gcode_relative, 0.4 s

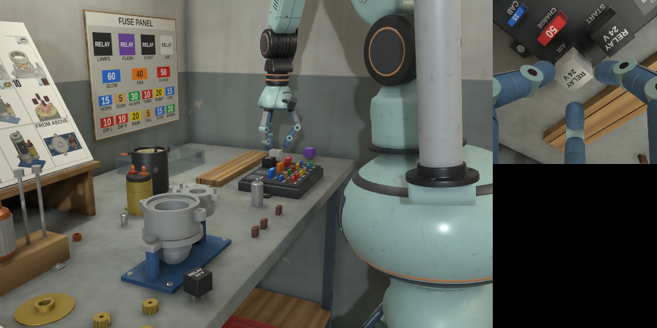R 314 -240 88, 1 0 -100, 96 27 1, 38, tips 0 -27 146, 23 14 147, -24 14 146. Base. Camera -97 827 329, 41 -88 -26, -91 -42 0

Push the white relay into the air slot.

G91 G1 X0.0 Y0.0 Z0.0 A0.0 B0.0 C0.0 S14.7
M100 (thumb) 0.0 11.4 0.0
M100 (index) -10.0 -6.1 0.0
M100 (middle) 10.2 -6.0 0.0
